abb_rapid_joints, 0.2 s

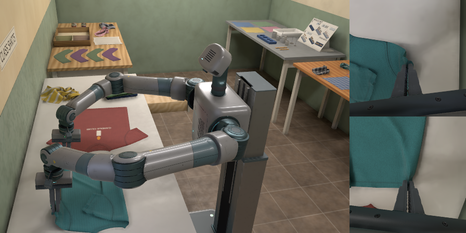R joints 89 30 -96 79 85 -80 -41, 734 -201 812, 10 -1 -99, 99 1 10, 4. L joints 97 22 -107 71 96 -74 -42, 758 155 839, 10 0 -100, 100 1 10, 4. Torso joints 610. Base. Camera 560 1185 1805, -23 -84 -49, -97 24 4
T_ROB_R: MoveAbsJ [88.6,30.3,-96.0,79.0,84.9,-79.6,-40.8], vmax, fine, tool0;
T_ROB_R: g_MoveTo 4.1;
T_ROB_L: MoveAbsJ [96.6,22.2,-107.3,70.9,96.3,-74.4,-42.0], vmax, fine, tool0;
T_ROB_L: g_MoveTo 4.3;
Set_torso [610.1];
Set_base [0.0,0.0,0.0];

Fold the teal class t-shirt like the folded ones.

T_ROB_R: MoveAbsJ [89.5,33.7,-96.2,87.3,81.4,-77.8,-35.3], vmax, fine, tool0;
T_ROB_R: g_MoveTo 3.3;
T_ROB_L: MoveAbsJ [100.7,26.2,-108.7,82.9,93.8,-72.5,-33.8], vmax, fine, tool0;
T_ROB_L: g_MoveTo 5.6;
